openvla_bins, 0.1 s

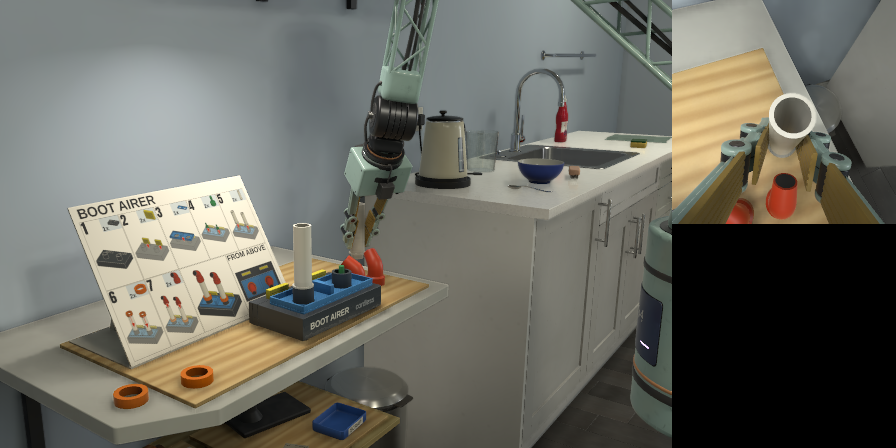R 52 29 1618, -19 73 66, 92 -10 38, 33. Base. Camera 518, 0 -97 -24

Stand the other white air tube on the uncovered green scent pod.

121 118 115 128 124 126 39 128 128 128
